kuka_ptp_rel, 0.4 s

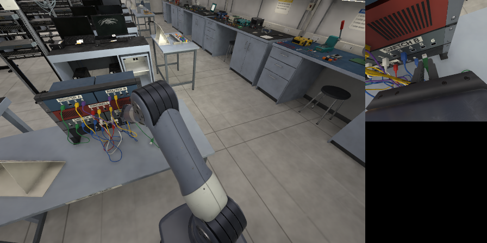R joints -21 50 73 -48 20 61, 709 189 167, 71 0 -71, 0 -100 0, 13. Torso joints 525. Base. Head -20 45. Camera 18 126 753, 66 -24 -71, -34 -94 0

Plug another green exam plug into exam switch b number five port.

PTP_REL {A1 0.30, A2 1.78, A3 -2.19, A4 0.03, A5 0.08, A6 -0.52}
GRIP(0.1)
